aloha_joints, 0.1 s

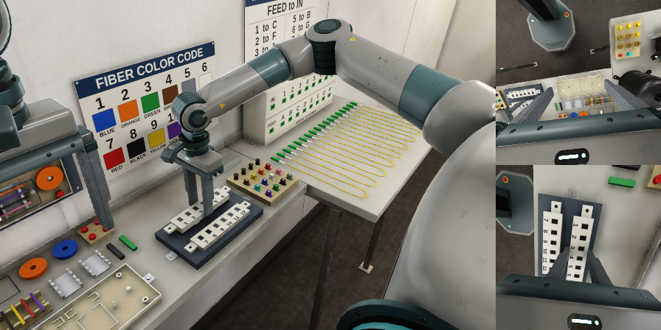R joints 98 25 -111 96 -84 72 -23, 620 -105 51, 0 0 -100, 100 2 0, 43. L joints 125 53 -98 122 119 -96 70, 454 260 316, 0 0 -100, 0 100 0, 128. Torso joints 751. Base. Camera 98 319 627, 54 -63 -56, -76 -65 0
[2.183, 0.924, -1.704, 2.136, 2.070, -1.676, 1.216, 1.00, 1.718, 0.437, -1.938, 1.677, -1.465, 1.254, -0.394, 0.34, 0.751, 0.000, 0.000, 0.000]

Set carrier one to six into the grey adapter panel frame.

[2.183, 0.924, -1.704, 2.136, 2.070, -1.676, 1.216, 1.00, 1.711, 0.437, -1.942, 1.675, -1.472, 1.249, -0.390, 0.26, 0.751, 0.000, 0.000, 0.000]
